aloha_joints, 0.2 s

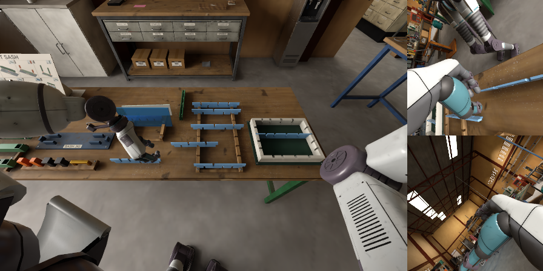R joints 80 6 13 134 -60 -71 68, 513 -531 1574, 75 -64 15, -65 -69 30, 119, tips 21 -14 152, 30 130 154, 6 130 155. L joints 107 97 -115 131 106 -49 -124, 391 365 853, 48 -15 -86, 61 76 21, 22, tips 21 -37 153, 33 -79 155, 9 -79 154. Torso joints 475. Base. Head 24 55. Camera 184 29 1426, 52 23 -82, 41 -91 0
[1.867, 1.697, -2.001, 2.280, 1.851, -0.847, -2.160, 0.18, 0.021, -0.037, 0.153, 0.033, -0.079, 0.155, 0.009, -0.079, 0.154, 1.400, 0.113, 0.219, 2.340, -1.051, -1.239, 1.180, 1.00, 0.021, -0.014, 0.152, 0.030, 0.130, 0.154, 0.006, 0.130, 0.155, 0.475, 0.000, 0.000, 0.000, 0.419, 0.960]

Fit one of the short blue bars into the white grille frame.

[1.888, 1.717, -1.999, 2.197, 1.995, -1.039, -2.412, 0.19, 0.021, -0.037, 0.153, 0.033, -0.079, 0.155, 0.009, -0.079, 0.154, 1.405, 0.113, 0.218, 2.339, -1.052, -1.241, 1.178, 1.00, 0.021, -0.014, 0.152, 0.030, 0.130, 0.154, 0.006, 0.130, 0.155, 0.474, 0.000, 0.000, 0.000, 0.418, 0.960]
